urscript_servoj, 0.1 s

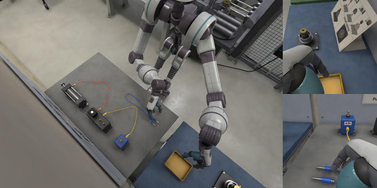R joints 45 2 -60 106 -4 -78 84, 573 298 889, 8 52 -85, 99 -13 1, 49, tips 22 10 153, 21 106 154, 9 54 92. L joints 61 49 -3 86 30 -111 101, 746 648 1148, 45 -31 -84, 14 -90 41, 50, tips 21 -10 153, 21 -106 155, 9 -55 93. Torso joints 515. Base. Camera 997 446 2110, -35 -26 -90, -67 74 5
servoj([0.7819, 0.0390, -1.0479, 1.8429, -0.0618, -1.3651, 1.4599]) # right
rq_move(149) # right
set_thumb([0.022, 0.010, 0.153]) # right
set_index([0.021, 0.106, 0.154]) # right
set_middle([0.009, 0.054, 0.092]) # right
servoj([1.0601, 0.8522, -0.0446, 1.5074, 0.5260, -1.9324, 1.7579]) # left
rq_move(149) # left
set_thumb([0.021, -0.010, 0.153]) # left
set_index([0.021, -0.106, 0.155]) # left
set_middle([0.009, -0.055, 0.093]) # left
set_torso([0.515])
set_base([0.000, 0.000, 0.0000])

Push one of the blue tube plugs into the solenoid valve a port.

servoj([0.7730, 0.0277, -1.0607, 1.8054, -0.0732, -1.3255, 1.4596]) # right
rq_move(148) # right
set_thumb([0.021, 0.010, 0.153]) # right
servoj([1.0602, 0.8520, -0.0444, 1.5087, 0.5263, -1.9333, 1.7585]) # left
rq_move(148) # left
set_thumb([0.022, -0.011, 0.153]) # left
